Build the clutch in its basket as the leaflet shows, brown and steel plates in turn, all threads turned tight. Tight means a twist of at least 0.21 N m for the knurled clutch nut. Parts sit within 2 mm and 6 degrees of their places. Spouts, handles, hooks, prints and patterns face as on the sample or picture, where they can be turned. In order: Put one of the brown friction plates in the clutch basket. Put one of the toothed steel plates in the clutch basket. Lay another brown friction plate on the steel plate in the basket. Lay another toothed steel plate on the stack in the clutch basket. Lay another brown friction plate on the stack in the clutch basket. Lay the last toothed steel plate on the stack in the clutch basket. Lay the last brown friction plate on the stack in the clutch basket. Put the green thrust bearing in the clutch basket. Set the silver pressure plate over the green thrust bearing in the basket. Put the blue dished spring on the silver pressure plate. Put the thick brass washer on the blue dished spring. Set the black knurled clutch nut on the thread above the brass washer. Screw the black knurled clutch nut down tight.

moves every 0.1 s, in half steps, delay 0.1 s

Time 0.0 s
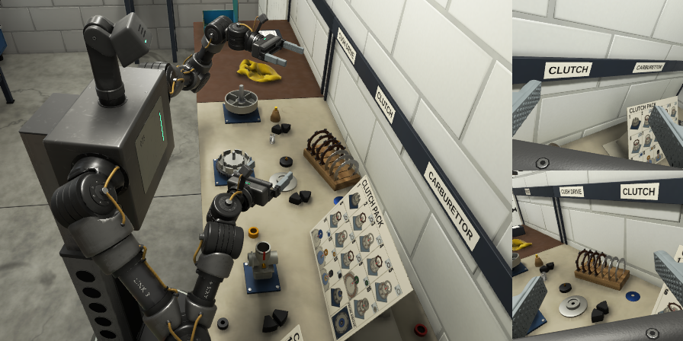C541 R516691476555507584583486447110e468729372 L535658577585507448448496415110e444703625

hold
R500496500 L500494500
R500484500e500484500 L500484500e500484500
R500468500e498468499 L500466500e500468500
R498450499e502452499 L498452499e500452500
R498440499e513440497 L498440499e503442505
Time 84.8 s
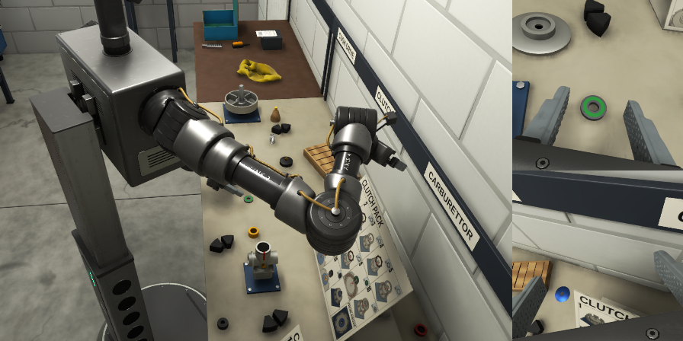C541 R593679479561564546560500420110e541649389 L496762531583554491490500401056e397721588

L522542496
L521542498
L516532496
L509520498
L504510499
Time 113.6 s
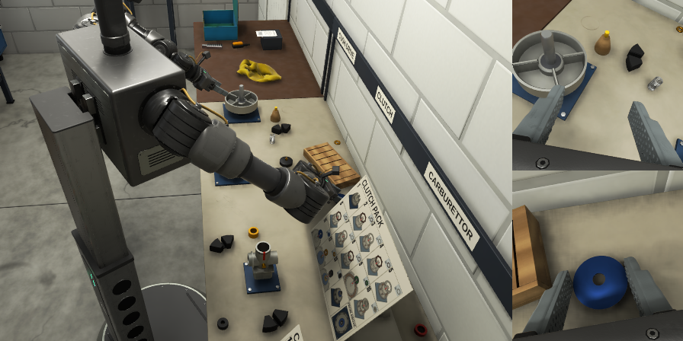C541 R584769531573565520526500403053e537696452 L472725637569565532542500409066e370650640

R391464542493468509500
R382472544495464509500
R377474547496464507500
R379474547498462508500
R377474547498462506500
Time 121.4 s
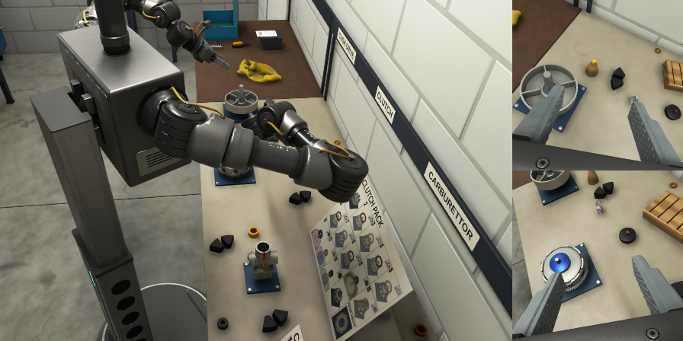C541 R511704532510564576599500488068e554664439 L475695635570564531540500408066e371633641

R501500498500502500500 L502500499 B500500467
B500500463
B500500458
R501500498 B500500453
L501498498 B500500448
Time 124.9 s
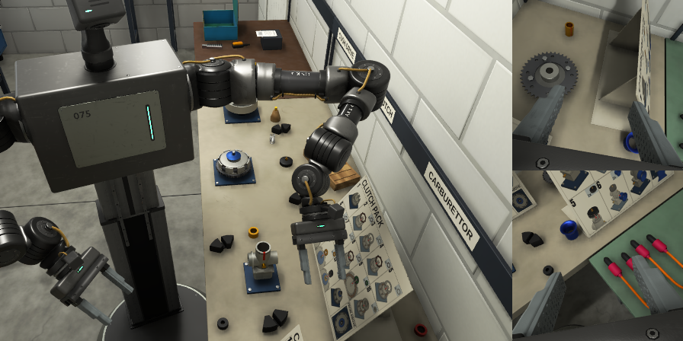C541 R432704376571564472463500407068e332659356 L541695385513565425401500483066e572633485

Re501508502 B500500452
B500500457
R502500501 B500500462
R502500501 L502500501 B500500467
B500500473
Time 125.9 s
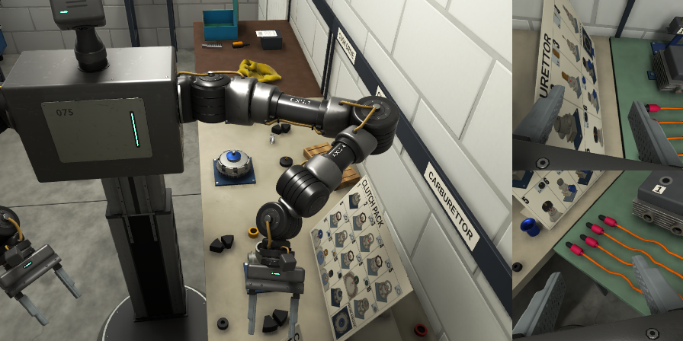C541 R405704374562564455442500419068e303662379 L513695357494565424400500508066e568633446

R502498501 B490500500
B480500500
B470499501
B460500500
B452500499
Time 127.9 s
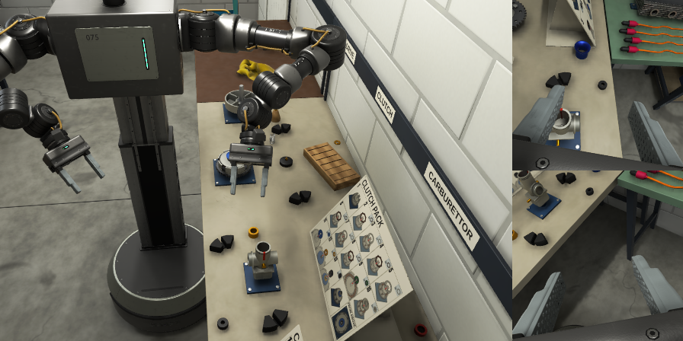C541 R392704471562564455441500419068e290663476 L500694454494564424400500508066e554633543

B498500503
L500504492 B501500509
B500500518
B500500527
R502498507500498500500e496496501 L504496509 B500500534
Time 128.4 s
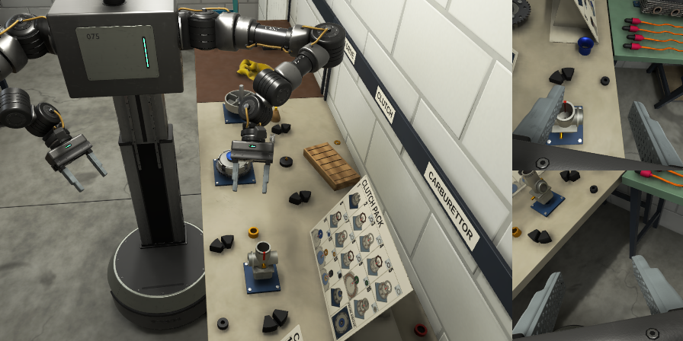C541 R394705472563564457443500418068e292663476 L502695457496565424400500506066e555633549

Re496498501 B500500541
B500500548
B500500555
L501500498500498500500 B500500561
L501500502 B500500567
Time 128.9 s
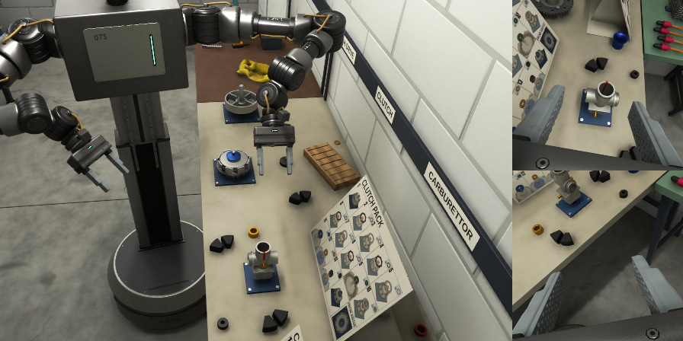C541 R412704474569564468458500409068e310663461 L521695476508565424400500490066e558633575

R503498505 B500500571
B500500576
B500500579
L500500500 B500500582
B500500584
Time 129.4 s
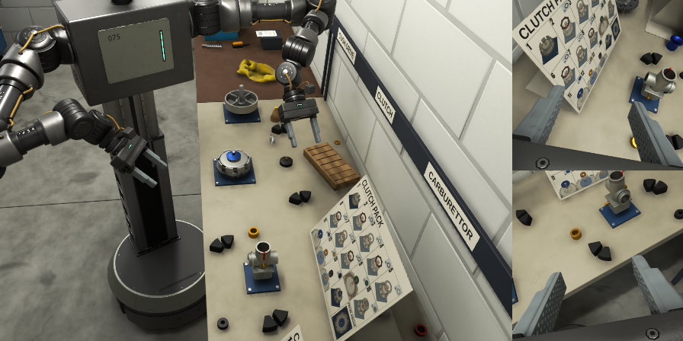C541 R441704482575564487483500401068e346663442 L545695513528564429407500463066e555633618

B500500585
B500500586
B500500585
B500500585
B500500581
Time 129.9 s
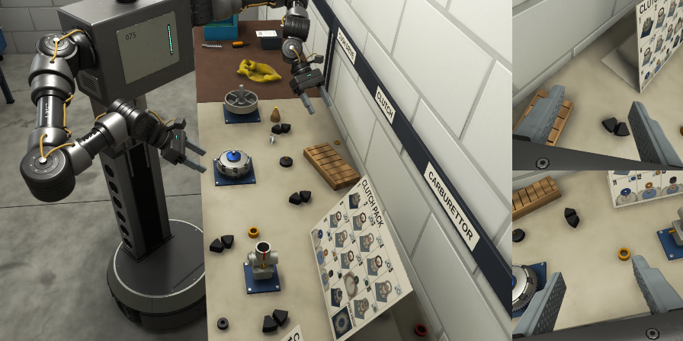C541 R470704500576564511515500401068e393663433 L560695563549564441423500436066e537633665

B500500580
B500500576
B500500571
B500500566
B500500561
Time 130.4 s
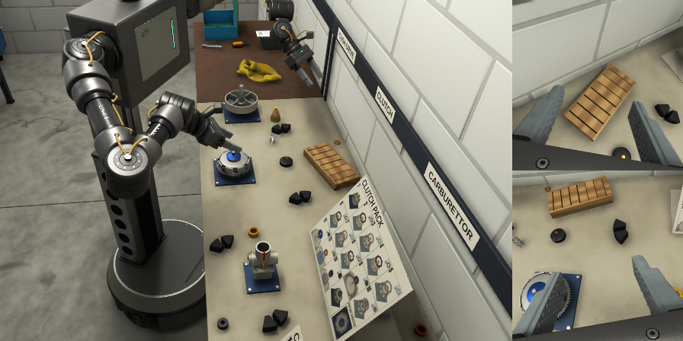C541 R491704524569564532542500409068e435663438 L559695609563564457444500417066e508633701

R499500498 B500500555
B500500548
B500500540
L501500496 B500500532
B500500525
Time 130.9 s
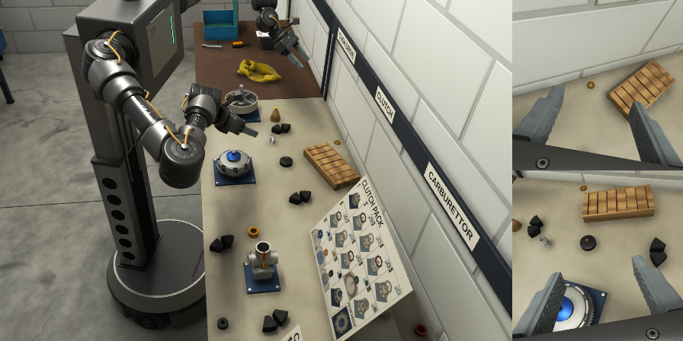C541 R500704543562564545559500419068e462663448 L551695640570564470461500408066e484633720

B500500517
R499500496 L501498496500502500500 B500500509
hold
hold
hold
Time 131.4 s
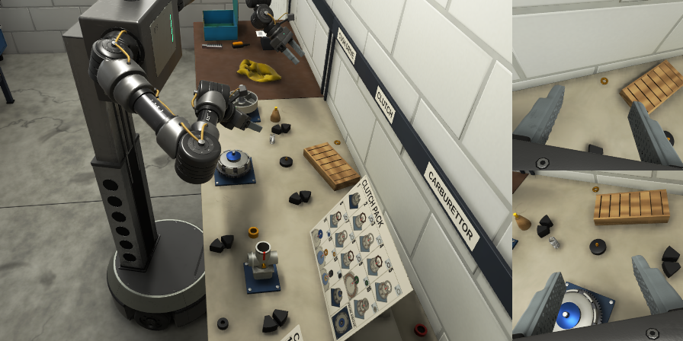C541 R502704549559565548563500422068e469663452 L548695648572564474465500406066e476633725

hold
hold
L505510497
L513522491501500498483
L526542480499498498500
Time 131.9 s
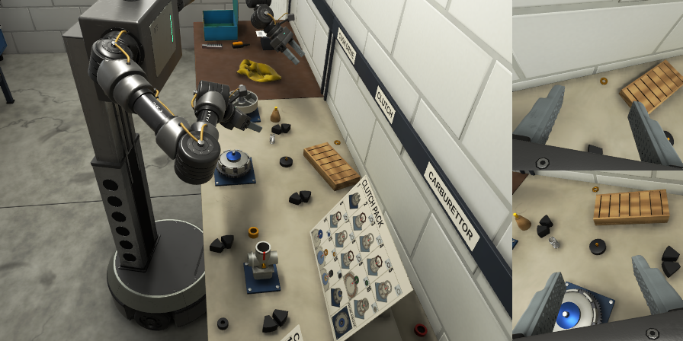C541 R502704549559564548563500422068e469663452 L548695648572564473465500406066e477633724

L539558473
L551578465499498496500
L559592460500496494500
L562600457498496493500e555566443
L562600455497496495500e555564437
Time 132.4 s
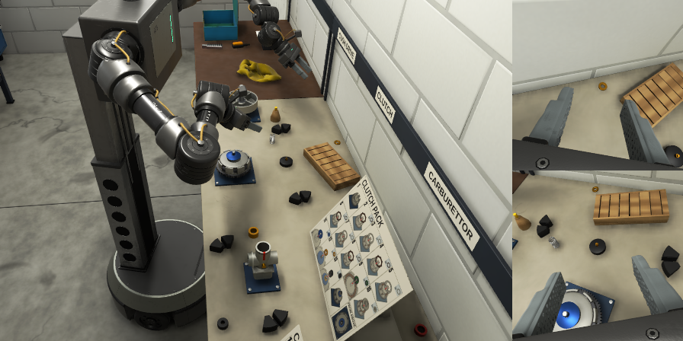C541 R502704549559564548563500422068e469663452 L558710641574562475467500406049e486643717

L562598455498496493500e550568431
L562600455e546572426
L562602455498498493500e541574420
L562600457498498493500
L559600458498496493500
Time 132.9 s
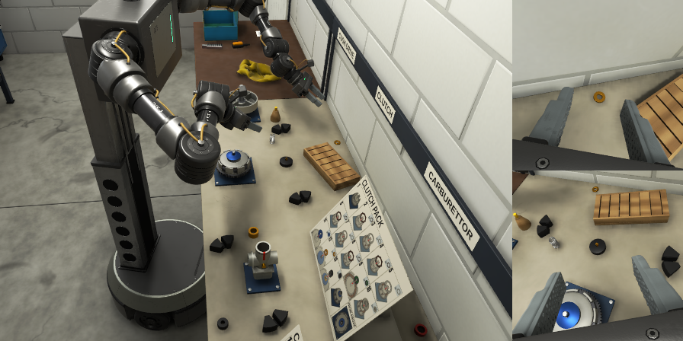C541 R502704549559564548563500422068e469663452 L574735630577559475470500405049e498659699

L557596460498496493500
L547586465
L537570473499498496500
L523550484
L510532493
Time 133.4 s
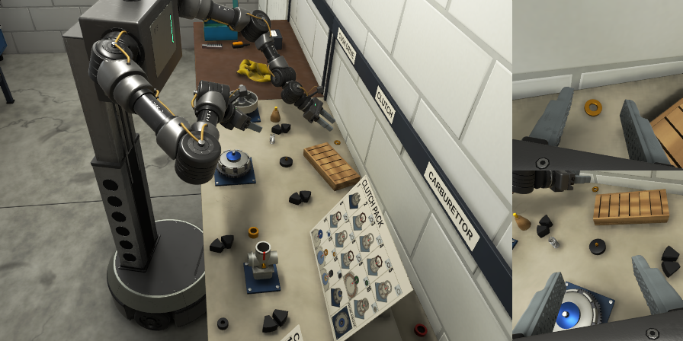C541 R502704548559564548563500422068e470663452 L586757621580555476472500404049e503677679

L502514499
hold
hold
hold
L505506497
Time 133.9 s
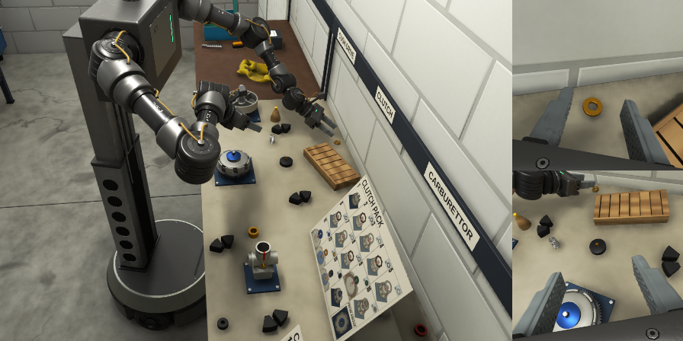C541 R502704549559564548563500422068e469663452 L587761620581554477472500404049e502680675

L509512496
L514526496
L518536495
L521542493
L522542494
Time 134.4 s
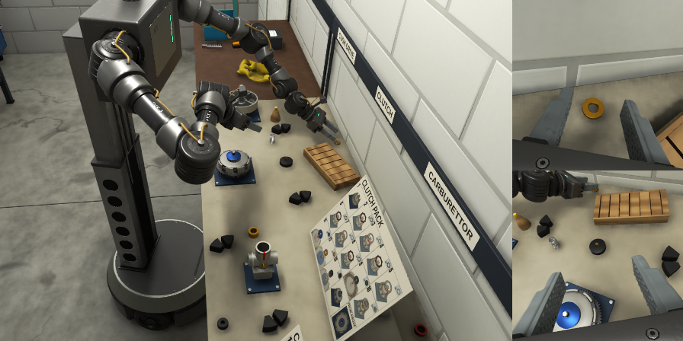C541 R502704549559564548563500422068e469663452 L591766619581554477472500404049e502684670

L518532495
L509522496
L504508499
hold
L500500500
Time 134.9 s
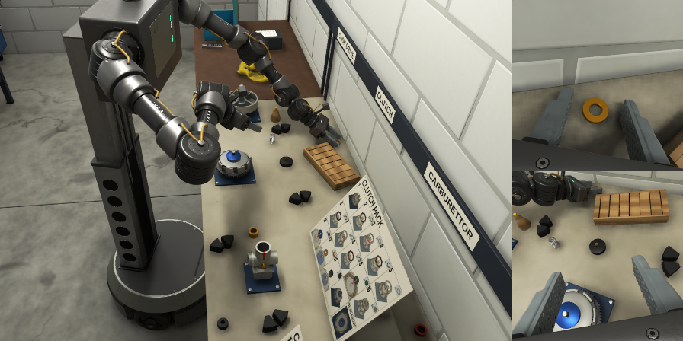C541 R502704548559564548563500422068e469663452 L594772618581554477472500404049e500690661

L500500500500500500470
hold
hold
hold
hold
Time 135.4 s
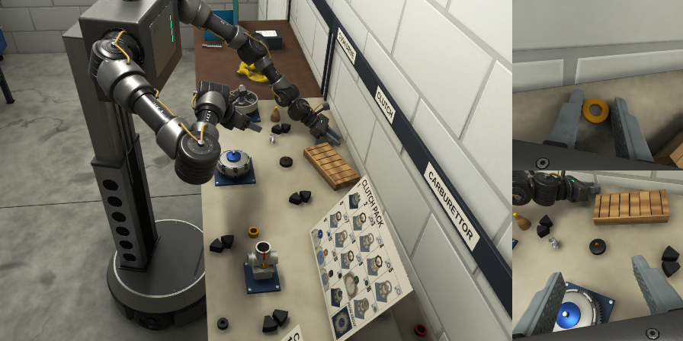C541 R502704549559564548563500422068e469663452 L594772618581554477472500404026e500690660

hold
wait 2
L500488500
L498474499
L493454496
L482442491501504502500
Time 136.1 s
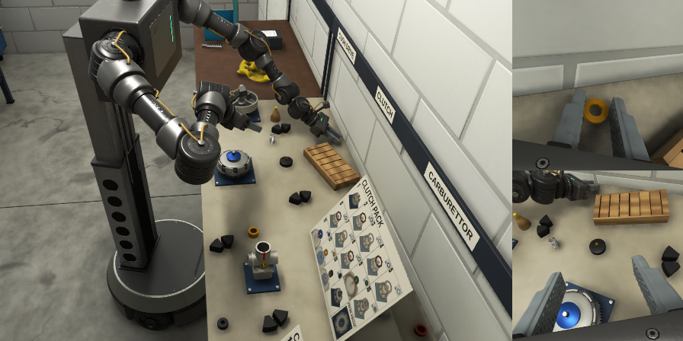C541 R502704548559564548563500422068e469663452 L594769618581554477472500404025e501688662

L462438481503510505500e519436559
L440440471504518507500
L414456459506524510500
L396472450506530510500
L383482442506532510500
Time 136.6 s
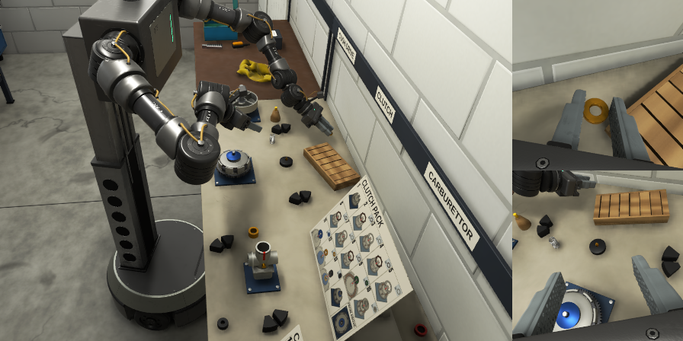C541 R502704549559564548563500422068e469663452 L580756612574559469461502408025e505675676

L381484442504534509500
L379484441502536509500
L379484441502536507500e499482518
L377484441501536504500e501486511
L377484441499536504500
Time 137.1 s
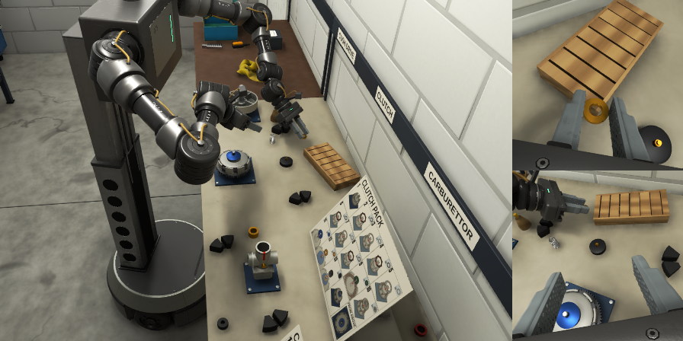C541 R502704549559564548563500422068e469663452 L551752598559565452437501423025e504669684

L377484441497536503500
L379480441498536501500
L379482441496536499500
L379480441494534498500e496518491
L377482443492534498500e496524486
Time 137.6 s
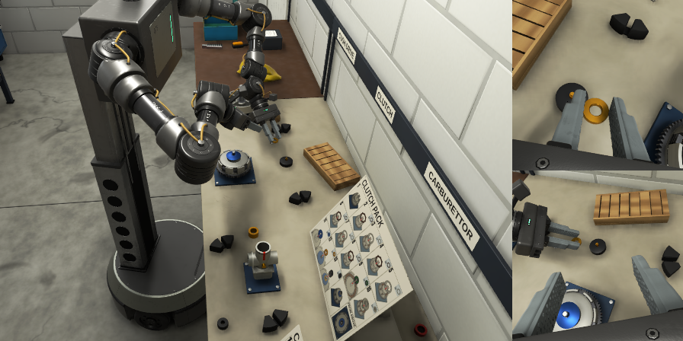C541 R502704549559564548563500422068e469663452 L522748584542564436417499445025e503670685

L379480443490534497500e495528482
L385484445489532495500
L390486448489530495500e476556491
L408494458491526495500e471558494
L430500468491520495500e475546493
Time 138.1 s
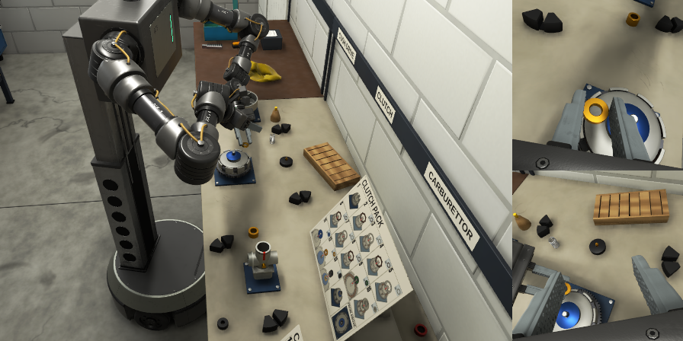C541 R502704548559564548563500422068e469663452 L494744571525558422405499469025e501678681

L458508480
L478510490496506499500
L493510496
L498504499
hold
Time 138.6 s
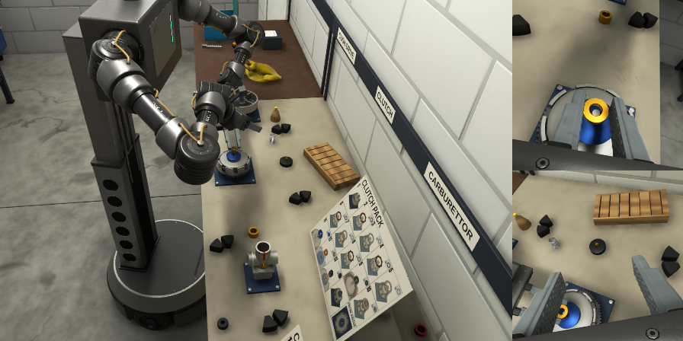C541 R502704548559564548563500422068e469663452 L486745567520554419403500476025e497685680

hold
hold
L501502498
L499504496
L497508495
L497512495
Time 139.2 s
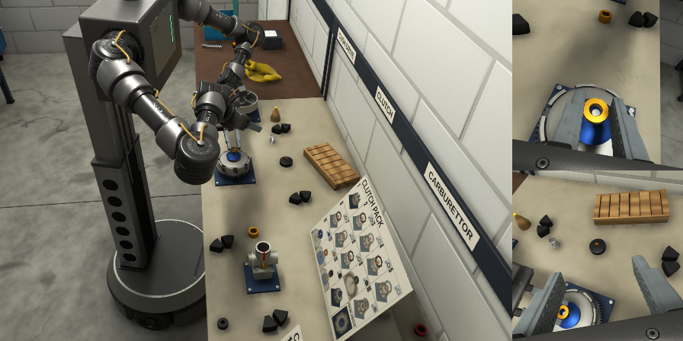C541 R502704549559564548563500422068e469663452 L486746567520554419403500476025e497686679

L499516498
L498520499
L500520500
L500518500
L500510500
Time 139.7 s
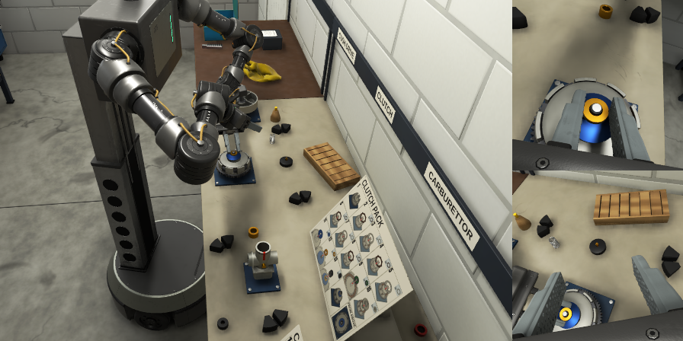C541 R502704549559564548563500422068e469663452 L486750567520554418403500476025e496688679

hold
L500502500
hold
hold
L500502500500500500515
hold
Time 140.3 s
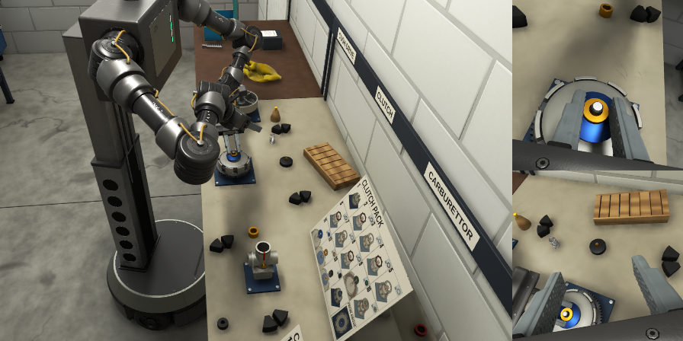C541 R502704549559564548563500422068e469663452 L486751567520554418403500476025e495689678

hold
hold
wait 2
R502506484497500503484 L500486500
R506514462492500508500 L502468501
R514524429484500514500 L505444504502498501500
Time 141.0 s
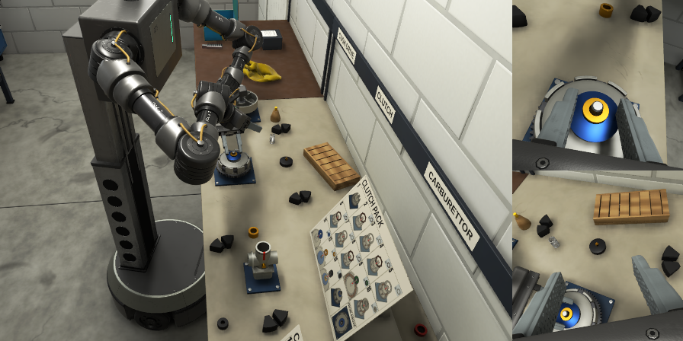C541 R502705548559565548563500422068e469663451 L486750567520554418403500476040e495689679

R519534402478500519500 L512428510504496501500e527452514
R522540384475500522500 L532426528506488502500e529436523
R520544377475500524500 L554438546507482504500e526426534
R516542376473502523500 L575458565509474507500e516422546
R507542377473502523500 L592474580510470507500e509422550
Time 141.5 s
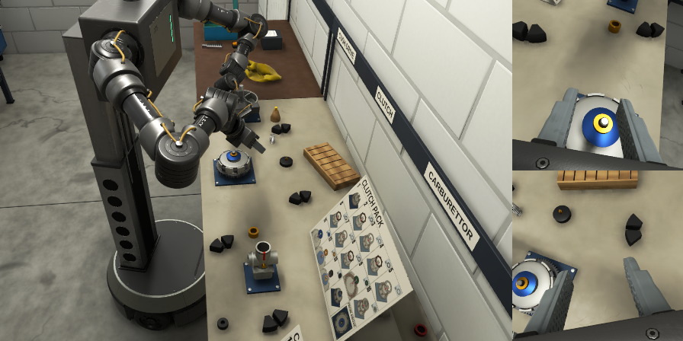C541 R507713525548580536563497423052e459656441 L491735571525557422405499469040e501677683

R490542381471502521500 L600482588510466507500e502424552
R471544382472500519500 L602482589509464505500e499428549
R454544381472500517500 L602480587507462504500
R448544382474502518500 L600480586506462502500
R447544384474502518500 L600482588504462501500
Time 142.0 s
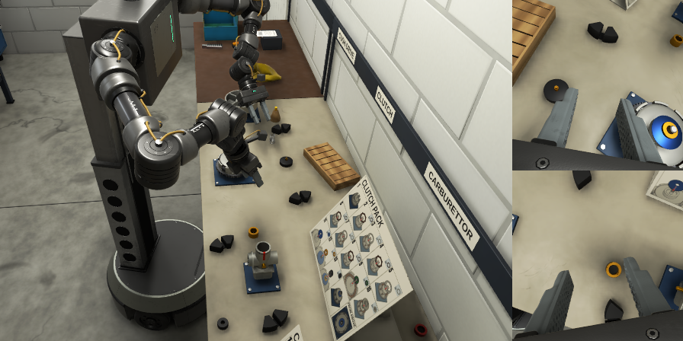C541 R503723496533593515564490424052e449651434 L515730592542564436417498444040e501659695

R452542383477500516500 L598482588504462499500e486456534
R462542383482500514500 L595482583502466499500e489460526
R473544380487500511500 L585482574501468498500e489466524
R480544378492498508500 L565486558501476498500
R484542379494498507500 L540490534501484498500
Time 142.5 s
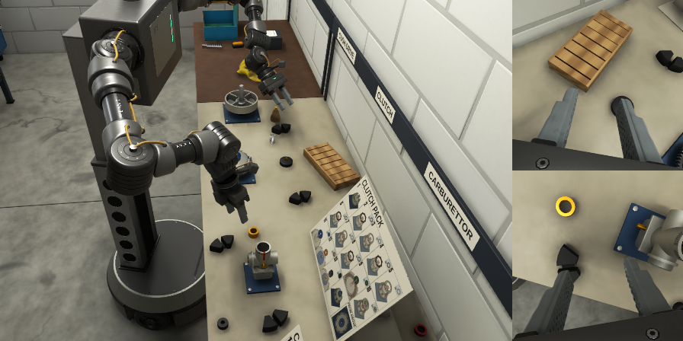C541 R493734467521598499565486425052e436651428 L538726612559565452437499422040e497649704

R486540380496498507500 L518496517501492498500
R486540380496498507500
R486542380499498510500
R485542382501498513500
R485542382502498515500e519506505
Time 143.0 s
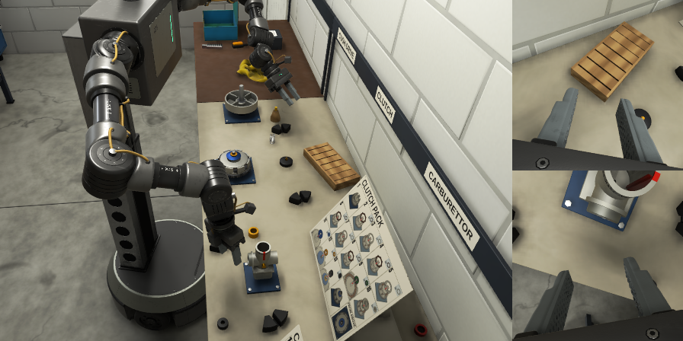C541 R489744438514599497567488427052e426651425 L543724617563564457443500418040e496648705

R487542384502498515500
R488542393503498513500
R488544409503500511500
R491538442502500507500
R497530468499500504500 L500500500
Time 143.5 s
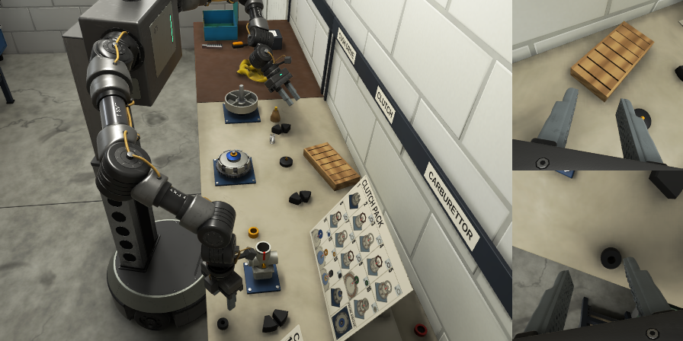C541 R485755411502600500569499428052e434655428 L543724617563564457443500418040e496648705

hold
R499506498
hold
R500500500500500500500
hold
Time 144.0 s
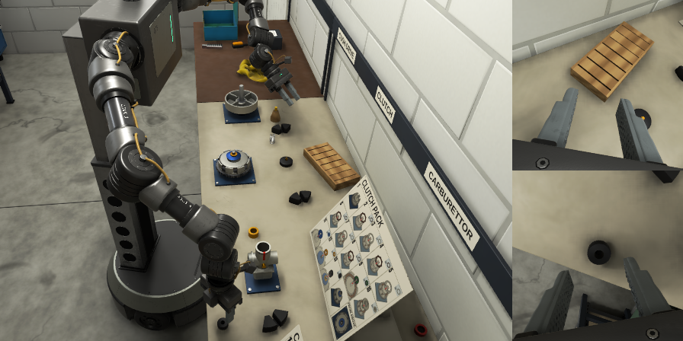C541 R485759407500600500569500428052e438657430 L543724617563564457443500418040e496648705

hold
R500508500
R500518500
R500534500
R501546498
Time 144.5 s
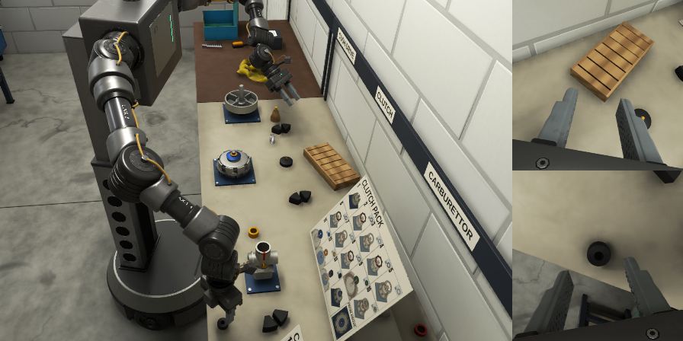C541 R485760407500600500569500428052e438658431 L543724617563564457443500418040e496648705

R501554498
R501554498
R500542500
R500528500
R500514500
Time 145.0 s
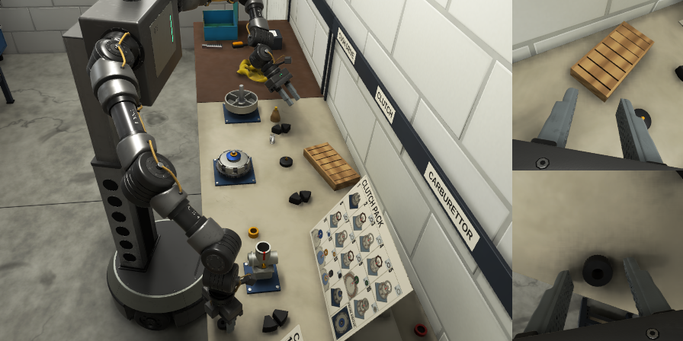C541 R485772407500600500569500428052e444666435 L543724616563564457443500418040e496648705

hold
hold
R501498498500500500471
hold
hold
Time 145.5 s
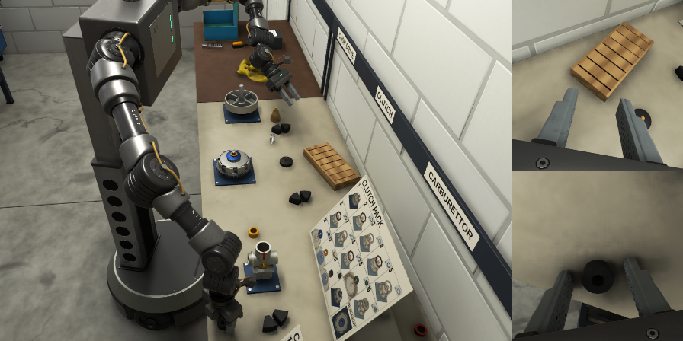C541 R485774407500600500569500428049e445668436 L543724617563564457443500418040e496648705

hold
hold
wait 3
R499492502
R498482506500498500500
R499474518497492497500
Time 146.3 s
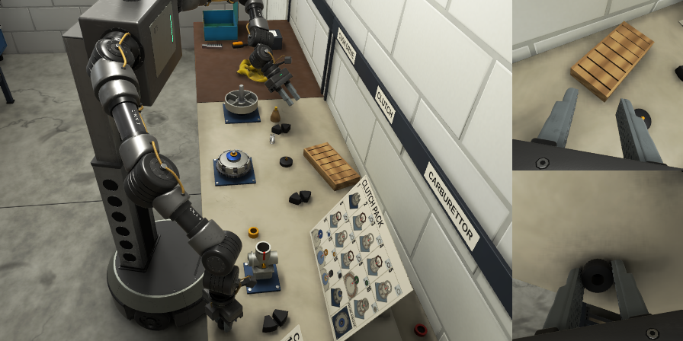C541 R485773407500600500570500428029e445668436 L543724616563564457443500418040e496648705

R501468534495486495500
R501464556492478492500
R502462575489472489500
R502466596485462487500
R504472611481456486500
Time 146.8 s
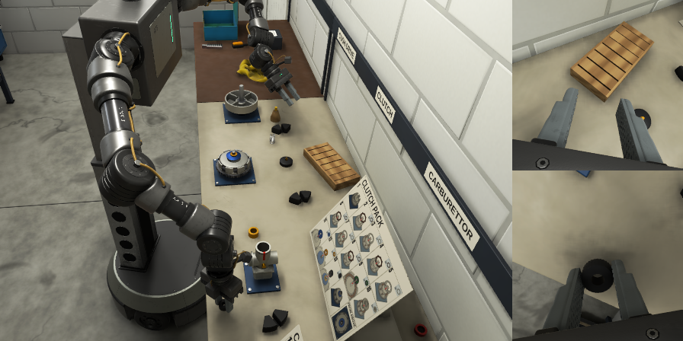C541 R486765418507600493580491441029e434660429 L543724616563564457443500418040e496648705

R505476622481452486500
R506480626481452486500
R506480626483452487500
R510480627483452487500
R511480624485452487500e536514514
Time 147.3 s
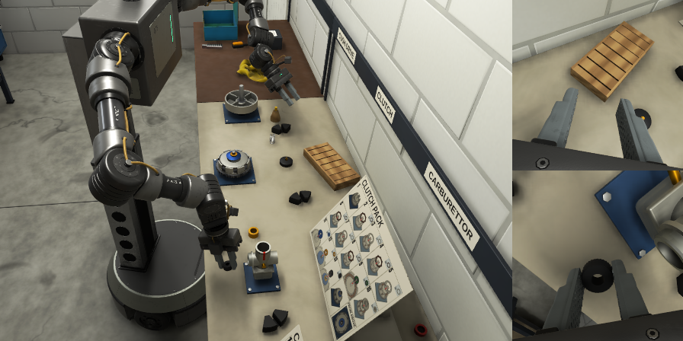C541 R487760448523596483594474479029e429658428 L543724617563564457443500418040e496648705

R514480628486452490500
R514480627488452490500
R514480628488452492500
R512480628488454497500
R514482628491454502500
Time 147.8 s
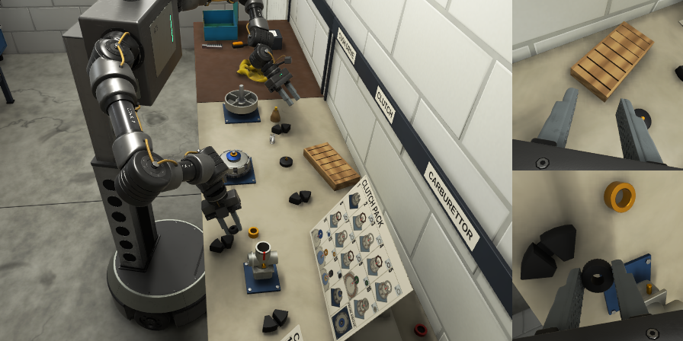C541 R490755479538591485592466521029e441664433 L543724616563564457443500418040e496648705

R514484628494454507500
R513484630497454512500e624498593
R511482630498456514500e632470601
R510482627498456514500e626454608
R504484626498456516500e611452614
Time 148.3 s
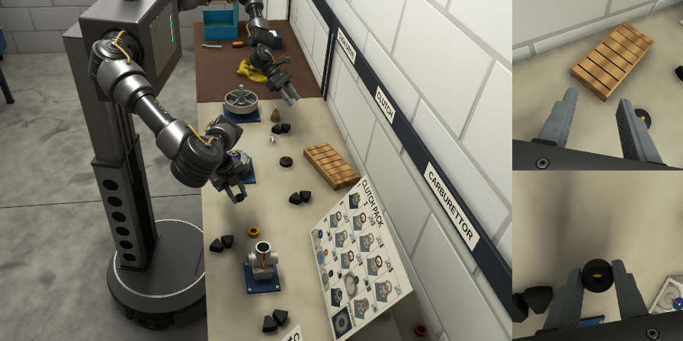C541 R494751510535593495579473555029e469666452 L543724616563564457443500418040e496648705

R498484626497454518500e597454621
R490482626495454519500e588452631
R483482626494454521500e572458635
R475482626491452524500e561456644
R470482622491452524500e547456644
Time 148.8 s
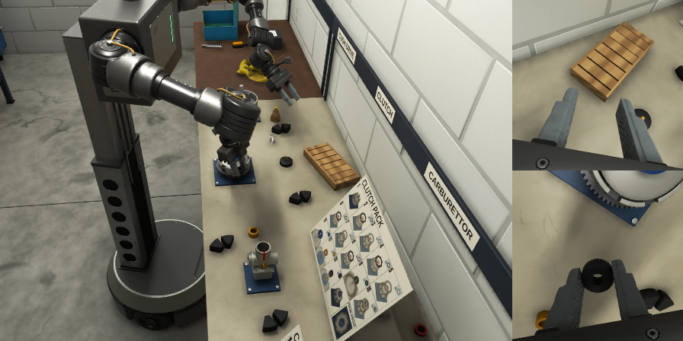C541 R492747541520598502555487582029e492655482 L543724616563564457443500418040e496648705

R469488610492456523500e532466630
R473494596494462521500e516488604
R478500577497470518500
R484504558499478512500
R491506533500486506500
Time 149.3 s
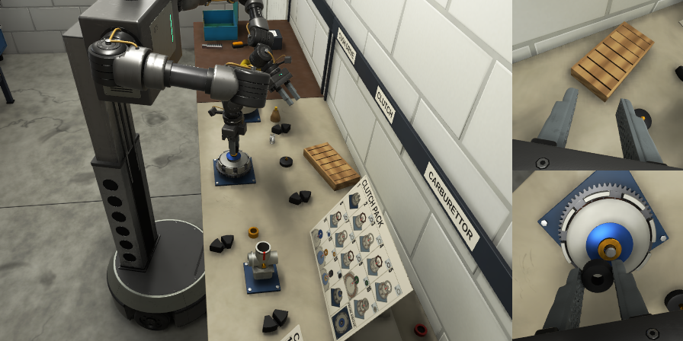C541 R486745565502600500527499596029e500649511 L543724617563564457443500418040e496648705

R495508517499492504500
hold
hold
hold
R501502498
R500506500
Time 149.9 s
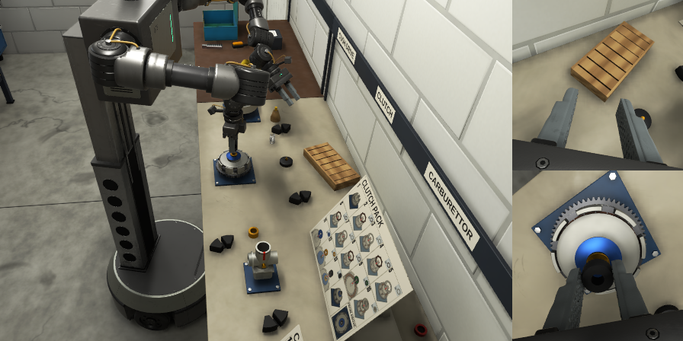C541 R485746568500600500522500598029e500650516 L543724617563564457443500418040e496648705

R500510500
R500512500
R500514500
R500514500502500499500
R500510500
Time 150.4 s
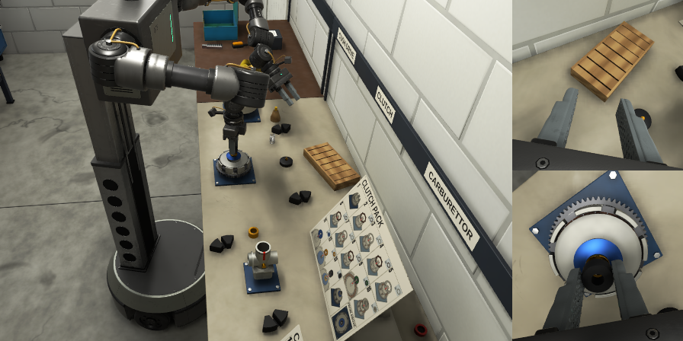C541 R485749568500600500522500598029e499652516 L543724617563564457443500418040e496648705

R498506499
R498506499500500500500
hold
hold
R498506499500526500490
R498506499500556500500
